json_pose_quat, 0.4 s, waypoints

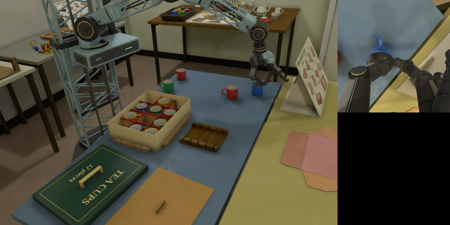R 847 495 69, 10 11 -99, 66 74 15, 0, tips 0 -12 174, 30 114 166, 0 8 176, -30 110 169. Base. Camera 1525 -778 767, -64 56 -52, 69 72 -8
{"arm": {"position": [0.847, 0.495, 0.069], "rotation": [0.027, 0.353, 0.932, 0.072], "gripper": 0.000, "thumb": [0.000, -0.012, 0.174], "index": [0.030, 0.114, 0.166], "middle": [0.000, 0.008, 0.176], "ring": [-0.030, 0.110, 0.169]}, "base": [0.000, 0.000, 0.000]}

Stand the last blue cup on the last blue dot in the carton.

{"arm": {"position": [0.847, 0.494, 0.124], "rotation": [0.030, 0.367, 0.927, 0.071], "thumb": [0.000, 0.008, 0.165], "index": [0.030, 0.101, 0.174], "middle": [0.000, -0.021, 0.159], "ring": [-0.030, 0.109, 0.170]}}
